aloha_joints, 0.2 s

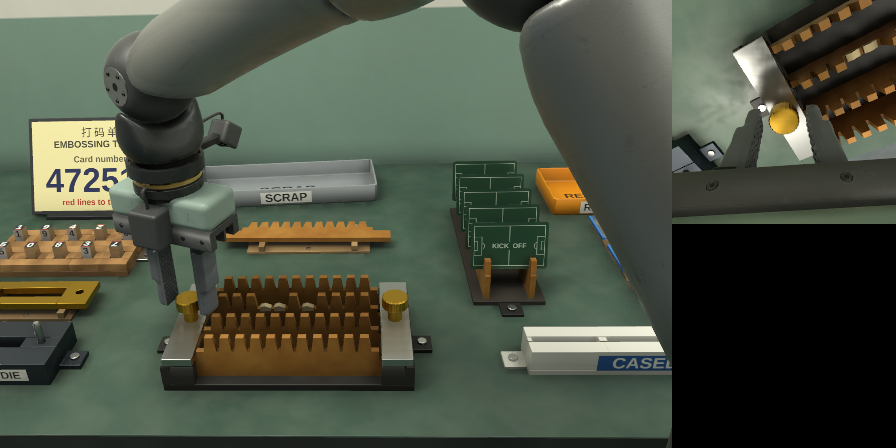R joints -61 27 -8 90 4 64 74, 354 443 865, 0 0 -100, -38 -92 0, 38. Torso joints 342. Camera -205 260 1239, 88 5 -47, 4 -100 -3
[-1.059, 0.470, -0.142, 1.566, 0.068, 1.112, 1.295, 0.34, 0.342]

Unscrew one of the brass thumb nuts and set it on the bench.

[-1.059, 0.469, -0.142, 1.565, 0.068, 1.114, 1.295, 0.32, 0.342]
